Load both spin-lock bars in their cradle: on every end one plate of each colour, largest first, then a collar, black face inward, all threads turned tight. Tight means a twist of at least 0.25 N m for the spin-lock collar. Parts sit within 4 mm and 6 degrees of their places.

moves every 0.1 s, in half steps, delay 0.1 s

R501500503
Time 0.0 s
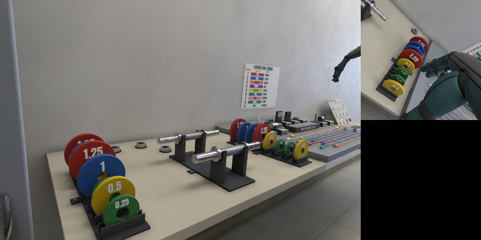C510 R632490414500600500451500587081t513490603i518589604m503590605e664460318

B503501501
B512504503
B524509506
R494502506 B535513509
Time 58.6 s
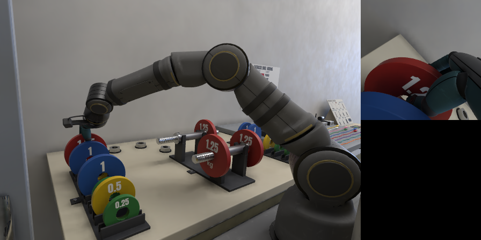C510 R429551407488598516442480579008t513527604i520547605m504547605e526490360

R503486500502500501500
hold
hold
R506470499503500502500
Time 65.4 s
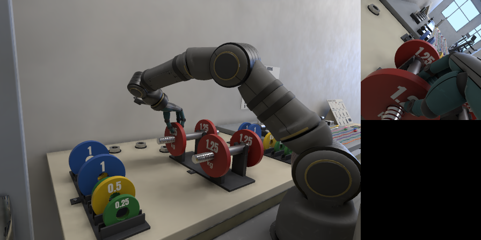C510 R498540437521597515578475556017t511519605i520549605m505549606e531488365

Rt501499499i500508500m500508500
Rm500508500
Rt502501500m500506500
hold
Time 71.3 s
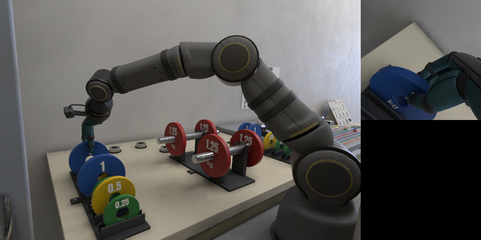C510 R436549397500600500441500581009t513530604i520551605m506551605e529487360

R506448505500496500500
R517444510500490500500
R538450520500474500500
R555466530500458500500
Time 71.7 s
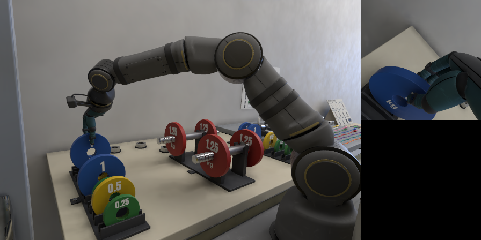C510 R438542399500600500436500577009t513530604i520551605m506551605e533484361

R569480538500448500500
R575490539500446500500
R577494541499444502500
R574492541499444502500
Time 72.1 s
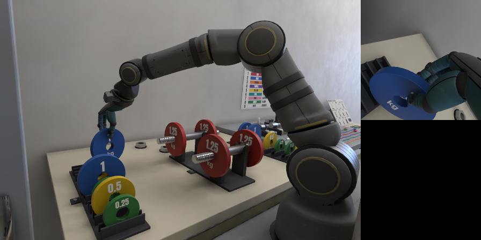C510 R449540404500600500417501555009t513530604i520551605m506551605e543479364

R566492538500444500500
R557492534500444500500
R549492528499444502500
R543492526499444502500
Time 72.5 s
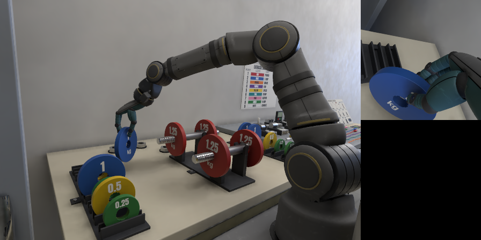C510 R461540411501600500403500523009t513530604i520551605m506551605e554478370

R540492526499444502500
R540494526499444502500
R540496526499444502500e521536560
R541496525499444502500e515540558
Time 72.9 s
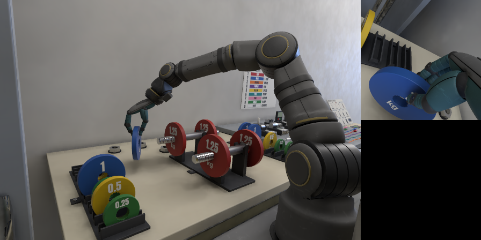C510 R469540416500600500401500484009t513530604i520551605m506551605e560483381

R540496526500444500500e507542555
R540494526500444500500e499542546
R537494524498448499500e494540540
R533496519498456499500e489534532
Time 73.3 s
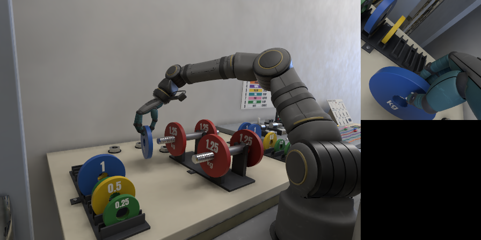C510 R475541421499600500411500455009t513530604i520551605m506551605e561488388

R522496511498472499500e492522519
Ri498487495e495510506
hold
hold
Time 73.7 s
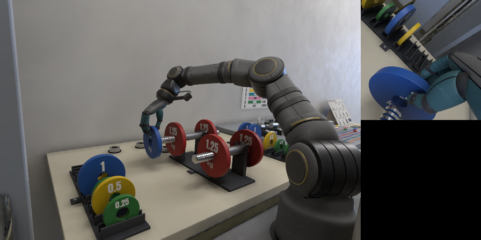C510 R478541423500600500419500441009t513530604i520551605m506551605e559493393

hold
R509492504498500503500
R517490510496500505500
R521490512496500505500
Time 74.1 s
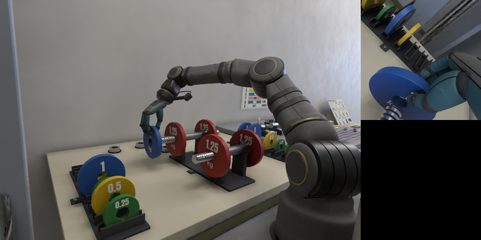C510 R479541423499600499419499441009t513530604i520551605m506551605e560493393

R519492511
R514494508
R511494508
R511494508
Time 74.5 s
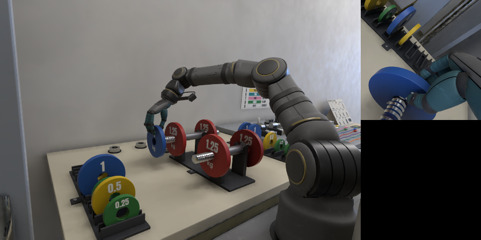C510 R482541425498600498419497441009t513530604i520551605m506551605e562493393

R516494509
R521492512
R522492514
R517492510
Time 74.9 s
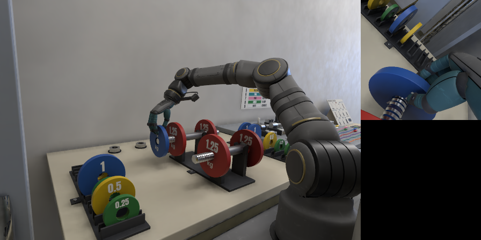C510 R484541427498600498419497441009t513530604i520551605m506551605e563493394

hold
hold
hold
hold
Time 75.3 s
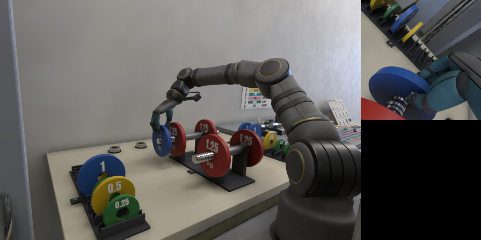C510 R486541428498600498419497441009t513530604i520551605m506551605e564493394

hold
Rt503524489i498486494
R500492500
hold
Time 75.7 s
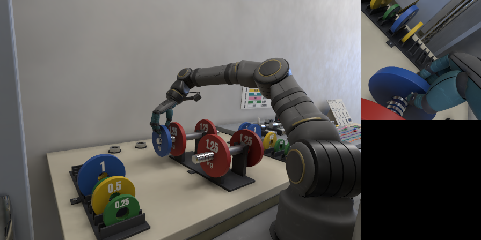C510 R486541428498600498419497441009t513530604i521551605m506551605e564493394

hold
hold
R501498498t503519492i497490496m499490496
Rt501507498i499497499m500497499
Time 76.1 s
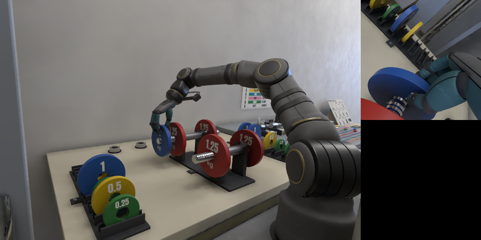C510 R486541428498600498419497441009t513530604i521551605m506551605e564494394

Rt500499500i500501500m500501500
Rt500499500i501501500
Rt500499500i501502500m500502500
Rt500498500i500502500m500502500
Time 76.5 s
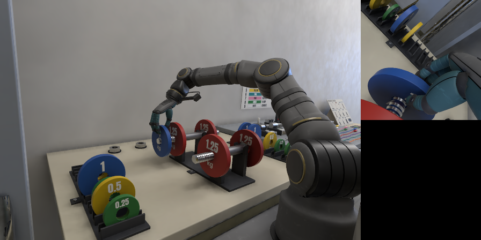C510 R486541428497600498419497441013t513527605i521553605m506553605e564494394

Rt500497500i500503500m500503500
Ri500502500
Rt500497500i500501500m500501500
Ri499500500
R500496500t500499500
R500472500
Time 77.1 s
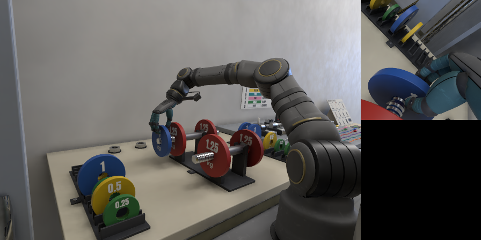C510 R486541428497600498419497441019t512523605i521555605m506556605e564494394

R498446499501504498500t500499500i499501500m500501500
R491444491506524492500
R481460486513548482500t500497500i500503500m500502500
R474484478519566474500m500502500
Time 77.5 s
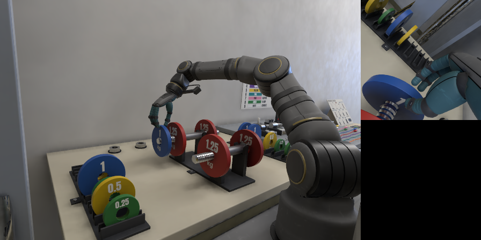C510 R485533427500600500415500448021t512523605i520556605m506556605e563489389

R469498478521574471500
R471508482521578471500t500498500i500502500m500502500
R476516485522580469500t500498500i500502500
R483528493522580469500m500502500
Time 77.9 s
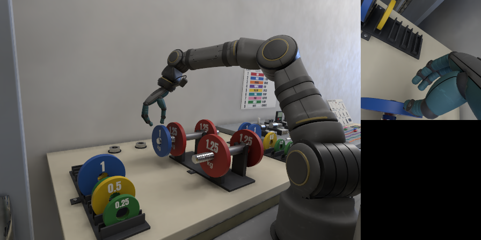C510 R481533424518598507403519486025t512520605i520558605m506558606e559482380

R490540497522580469500t500498500i500502500
R496548502522580469500i500501500
R501552506522576469500
R506550509518558476500
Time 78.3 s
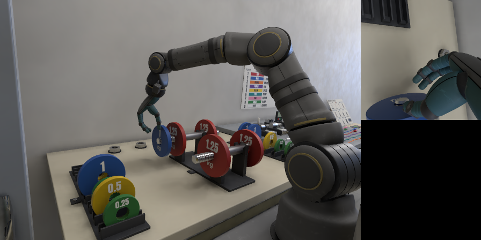C510 R479540423543590503418537543029t512518605i520560605m506560606e548481373

R513548512512538484500
R524534518
R531518522
R536504526
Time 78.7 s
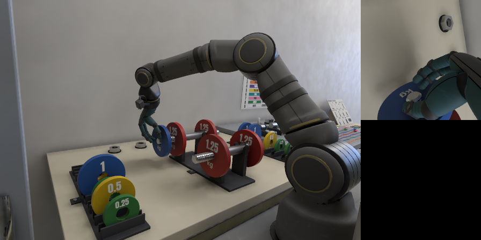C510 R482547425551586499433541562029t513518605i520560605m506560606e545483373

R539502528m499500500
R541500529500500500500
R539500528
R526498519
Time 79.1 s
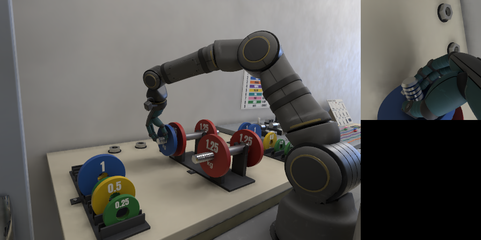C510 R487548429551586499433541563030t514518605i520562605m505560605e547482373

R513500509m500501500
Ri499498500
Rt498499500
hold
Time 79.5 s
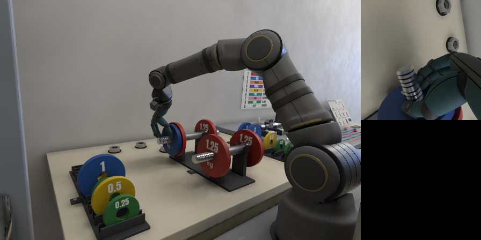C510 R490548431551586499433540563030t514518605i520561605m505561605e549481373

R502496501i500498500
R492480494t497499500
R480462480t498500500
R462456450501504508500t500507499i500495499m500496499
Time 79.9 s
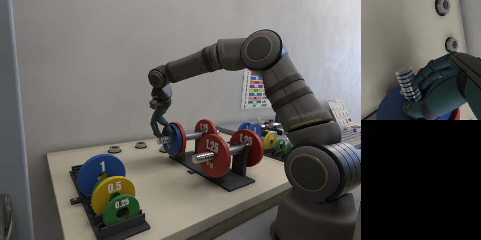C510 R490546431551586499434541563031t512518605i520562606m505561605e548481373

R450460422503508517500t502512497i500493498m500494498
R442472399502512524500t501507499i500496499m500497499
R440478385503514530500t501505499i500497500m500497500
R439480377504514532500t500495502i500501501m500500501
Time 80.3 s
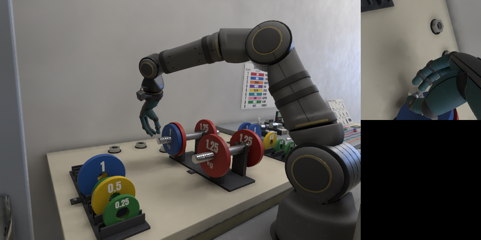C510 R478539414540592498433531568017t513527603i520556605m505557604e549477365

R440478375505514534500t500502500i500499500m500498500
R439482377504514532500t499496501i500501500m500500501
R440488378504514532500
R440496378504516532500
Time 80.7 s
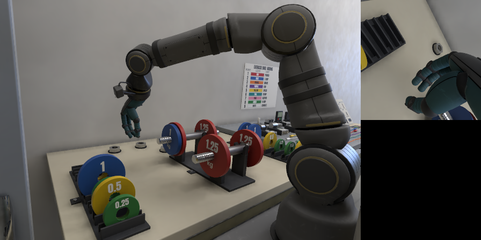C510 R466536391520598498435514575019t513524604i520556605m505556605e552474356

R444502383504516532500
R453506402503514527500t500499500
R465506425502510521500
R479506458501504513500
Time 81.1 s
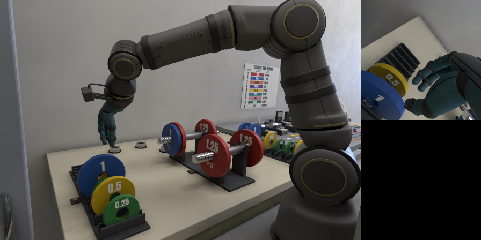C510 R458537373504600500440503580021t512523604i520557605m505556606e551473352

hold
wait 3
R502498501
R503498502
R502498504
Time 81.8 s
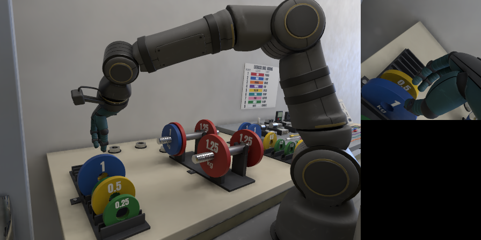C510 R456538369500600500441500580022t512522604i520557605m505556606e550473351

hold
hold
hold
R502522501
R502544501
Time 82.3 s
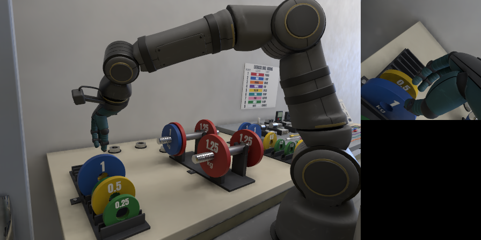C510 R456538370500600500441500580022t512522604i520557605m505556606e550473351

R502560501
R502560501
R502540501e486506512
R500518503
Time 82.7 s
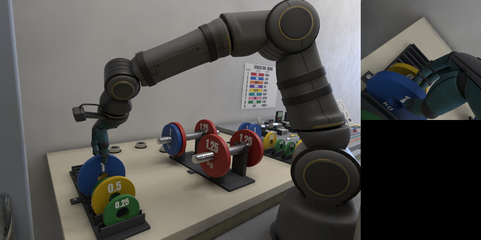C510 R456547370500600500441500580022t512522604i520557605m505556606e548474352

R500504503
Rt500502500i500499500m500497499
Rt500504500i500496500m500494499
Rm500495500
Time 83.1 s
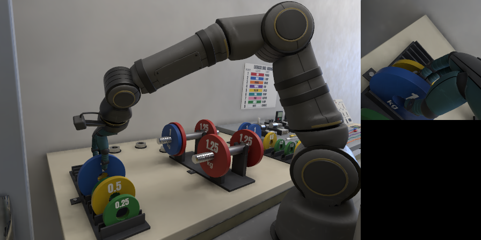C510 R456549370500600500441500580021t512522604i520557605m505556605e547475353

Rt500504500i500496500m500496500
Rt500503500i500496500m500501500
Rt500503500i500496500
Rt500499500i500496500
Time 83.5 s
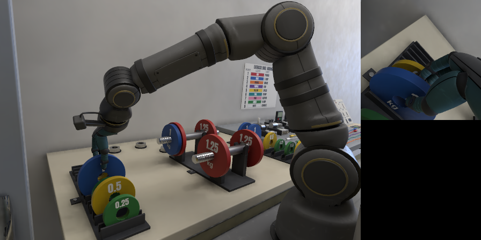C510 R456549370500600500441500580013t513527604i520552605m505552605e547475353

Rt501505499i500498499m500496499
Rt502515495i499494498m500491497
Rt503524490i498490496m499487495
Rt503525489i498488496
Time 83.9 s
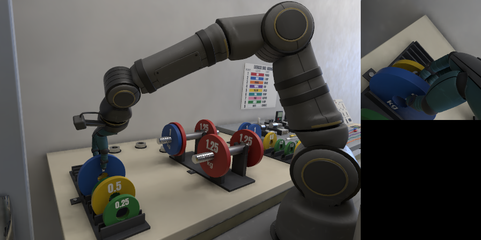C510 R456549370500600500441500580010t513529604i520551605m506551605e547475353

Ri498488495m499487494
hold
R502498501500502500500
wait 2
R502482501
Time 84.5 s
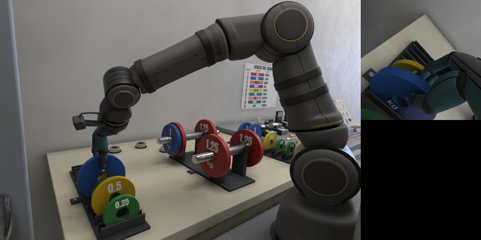C510 R456549370500600500441500581009t513529604i520550605m506550605e547475353

R502464501
R506450505499498502500
R517444510499494502500
R538452523500484500500
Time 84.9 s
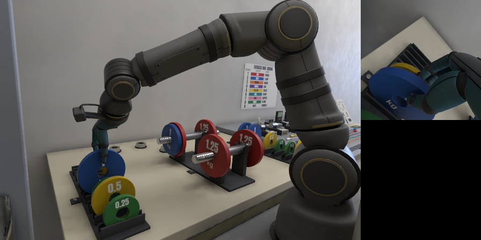C510 R456544370500600500441500580009t513529604i520550605m506550605e549474352

R560468533500474500500
R580482543500466500500
R590490546500460500500
R590492540500460500500
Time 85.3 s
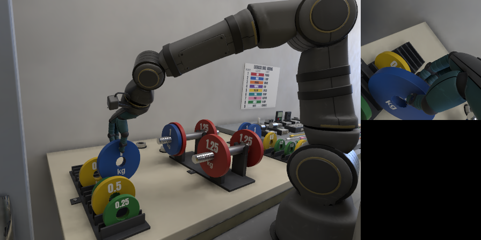C510 R469540377500600500426500567009t513529604i520550605m506550605e564470344

R581494531500458500500
R567494524500454500500
R554494514500450500500
R547492510500446500500
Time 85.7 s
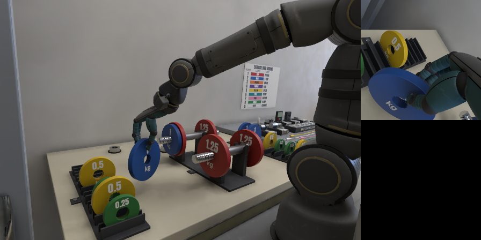C510 R481540381500600500412500547009t513529604i520550605m506550605e572470339

R545494506500444500500
R545494503500442500500
R546494501500444500500
R546494501500444500500
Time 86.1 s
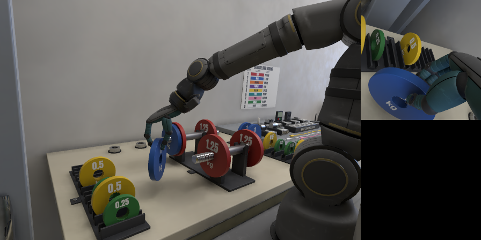C510 R489540382500600500401500515009t513529604i520550605m506550605e578470340

R547496500500444500500
R546496501500442500500
R546496501500444500500
R546496501501444498500
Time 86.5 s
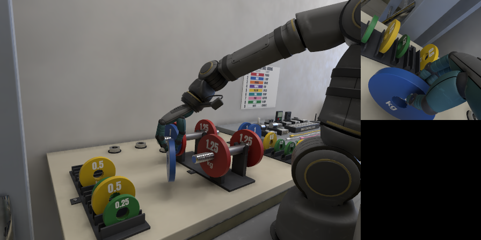C510 R498540382499600500402499480009t513529604i520550605m506550605e580470341

R547496500500444497500
R544496500500448497500
R537496500498456499500
R524496500498472499500
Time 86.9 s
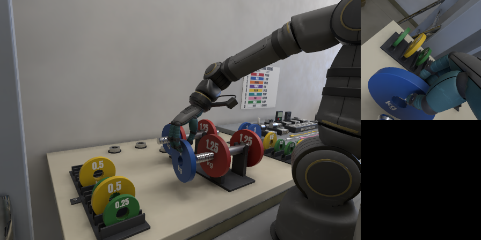C510 R506541382499600500416499446009t513529604i520550605m506550605e578470344

hold
hold
hold
hold
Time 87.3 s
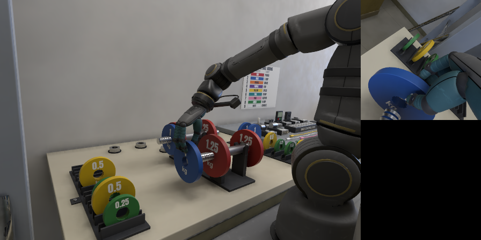C510 R508541382500600499419499441009t513529604i520550605m506550605e577470345

hold
hold
R502496501
hold
hold
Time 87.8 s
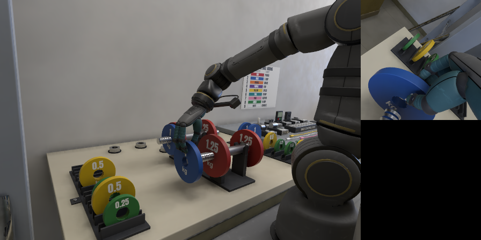C510 R508541382500600499419500441009t513529604i520550605m506550605e577470345

hold
R507492507499498502500
R515490513498498503500
R518490516
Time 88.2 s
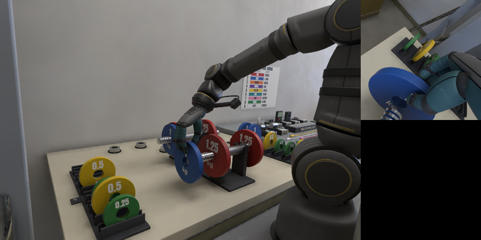C510 R509541382499600499419499441009t513529604i520550605m506550605e577470345

R516492512498500503500
R513494509
R511494508
R510494510
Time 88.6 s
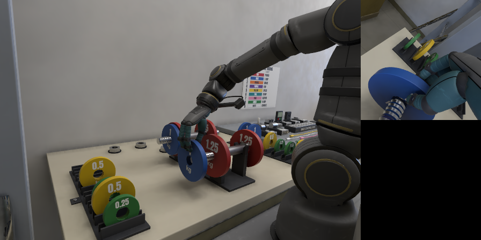C510 R511541384497600498419497441009t513529604i520550605m506550605e577470345

R513494512
R519494514
R521494515
R516492512
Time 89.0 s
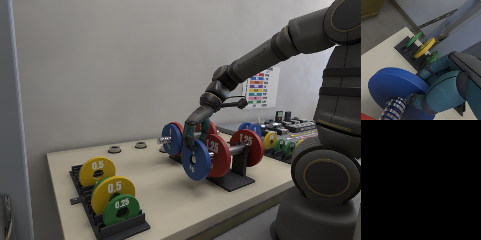C510 R514541386497600498419497441009t513529604i520550605m506550605e577470345

hold
Ri498490496m498487493
hold
hold
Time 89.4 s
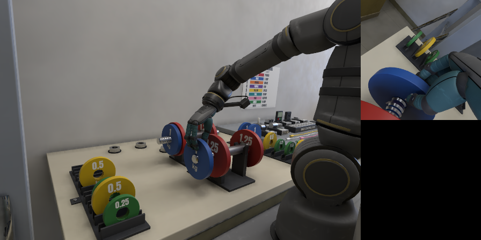C510 R515541387498600498419497441009t513529604i520550605m505550605e577470345

R502500501t501513495i499494498m500493497
Rt499500500i500499500m501500500
Rt500499500i500501500m501501500
Rt500499500i500501500m501502500
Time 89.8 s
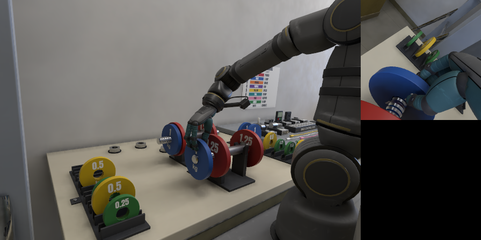C510 R515541387497600498419497441012t513527604i520552605m505551605e577470345

Rt500498500i500502500m501502500
Rt500498500i500502500m501503500
Rt500497500i500503500
Ri500502500m500502500
R499486502i500501500
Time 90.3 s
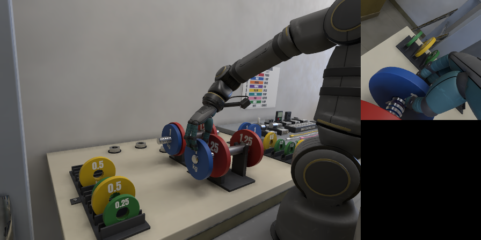C510 R515541387498600498419497441017t513525604i520555605m506554605e577470345

R499462502
R494448498504510495500t500499500i500501500m499502500
R489452492508528489500
R479468485513548482500t500497500i500503500m500503500
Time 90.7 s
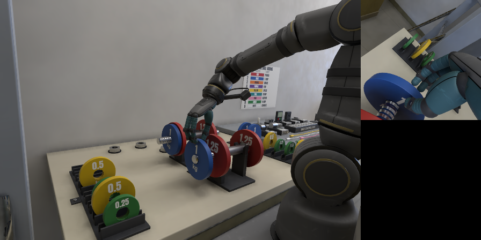C510 R515534387499600499417499444020t513523604i520556605m506556605e579470344

R474486481516562477500i500502500m500502500
R471500482519570474500t500496500i500503500m500503500
R475508484520572472500
R477516488520574472500i500502500m500502500
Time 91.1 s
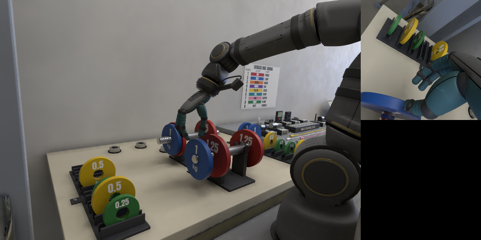C510 R511532384516599507404517479026t513520604i520558605m505559605e585471337

R483526493520574472500
R488534496520574472500t500499500i500501500m500501500
R494542501520574472500
R499544504519570474500i500501500
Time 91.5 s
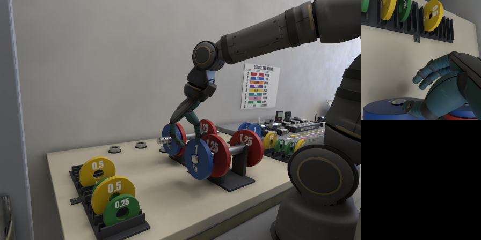C510 R509538382539592506412535532029t513519604i520560605m505560605e580471333

R501544508519566477500
R506542512516552482500
R512540514
R523530516502512497500
